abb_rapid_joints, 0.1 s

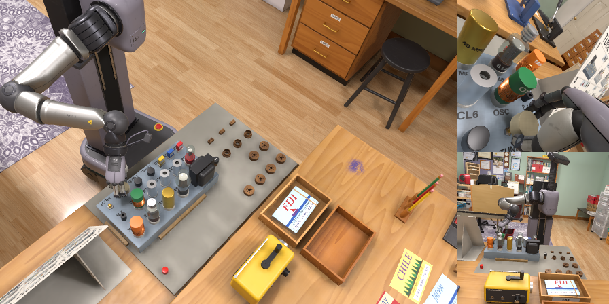R joints 128 112 49 124 -142 -86 82, 363 -460 109, 4 -2 -100, 42 -91 4, 29, tips 14 19 104, 20 60 105, 5 61 105, -8 36 47. Torso joints 684. Base. Camera 777 -835 1089, -17 54 -82, 89 44 11
MoveAbsJ [128.2,111.8,49.3,123.5,-142.0,-86.2,81.7], vmax, fine, tool0;
g_MoveTo 29.1;
Set_thumb [13.5,18.8,104.5];
Set_index [19.7,60.4,105.2];
Set_middle [5.1,60.5,104.8];
Set_ring [-8.4,36.4,47.0];
Set_torso [683.6];
Set_base [0.0,0.0,0.0];

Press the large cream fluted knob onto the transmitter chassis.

MoveAbsJ [127.6,111.8,47.9,123.2,-143.1,-84.7,82.8], vmax, fine, tool0;
g_MoveTo 14.0;
Set_thumb [14.6,27.1,103.2];
Set_index [19.0,55.4,104.3];
Set_middle [5.1,57.0,103.8];
Set_ring [-8.4,36.2,47.2];
Set_base [-0.1,-0.2,0.0];
